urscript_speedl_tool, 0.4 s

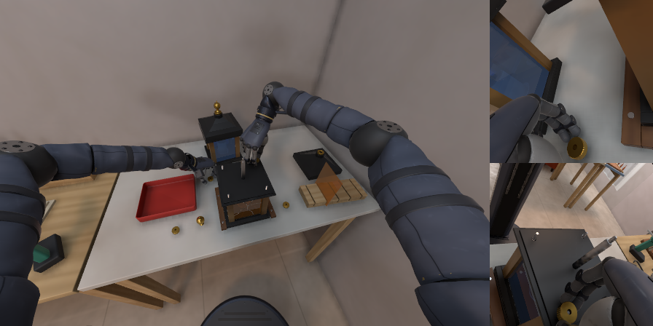R 39 408 430, -2 100 1, -59 0 -81, 17, tips 15 31 124, 24 63 125, 6 63 124, -10 43 56, -22 42 51. L -159 575 482, 1 100 1, -63 1 -78, 34, tips 15 -22 124, 24 -71 126, 6 -71 126, -10 -40 66, -21 -39 60. Base. Head 0 45. Camera 590, 0 70 71, 100 0 0

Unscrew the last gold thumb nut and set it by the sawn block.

speedl(in_tool([0.001, 0.001, 0.001, -0.01, 0.01, -1.35]), a=5) # right
rq_move(247) # right
set_thumb([-0.002, -0.010, 0.004]) # right
set_index([0.001, 0.008, 0.004]) # right
set_middle([0.001, 0.006, 0.002]) # right
set_ring([0.000, 0.000, 0.000]) # right
set_little([0.000, 0.000, 0.000]) # right
speedl(in_tool([0.000, 0.000, 0.000, 0.00, 0.00, 0.00]), a=5) # left
rq_move(167) # left
set_thumb([0.000, -0.003, 0.000]) # left
set_index([0.000, 0.000, 0.000]) # left
set_middle([0.000, 0.000, 0.000]) # left
set_ring([0.000, 0.000, 0.000]) # left
set_little([0.000, 0.000, 0.000]) # left
set_base([0.000, 0.000, 0.000])
set_head([0.00, 0.00])
